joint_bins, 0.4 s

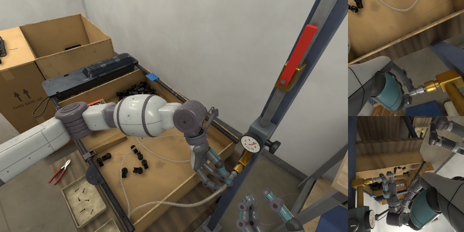R joints 122 76 -76 96 -22 69 -27, 732 -317 411, 51 84 20, -51 47 -72, 18, tips 21 39 153, 29 77 155, 6 77 154. L joints 116 16 -68 81 100 -80 162, 787 -216 259, 1 -94 -34, 21 -33 92, 4, tips 23 -44 152, 39 -67 154, 6 -71 153. Torso joints 312. Camera 481 -291 853, 49 49 -72, 71 -70 0

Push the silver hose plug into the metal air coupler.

128 128 128 128 128 128 128 39 128 128 128 128 128 128 128 128 128 128 127 128 123 128 127 124 0 128 127 128 128 127 129 128 129 128 128
